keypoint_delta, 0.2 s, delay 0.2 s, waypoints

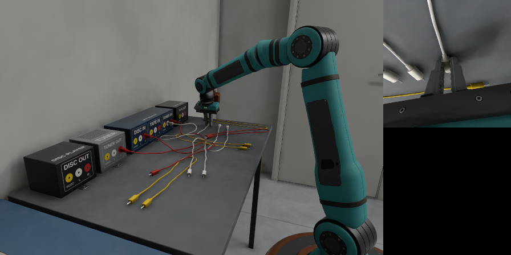R 93 381 1310, 11 96 24, -91 0 40, 12. Camera 1198, 0 29 96, 100 -1 0

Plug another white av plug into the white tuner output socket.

R496447492488500505510499496
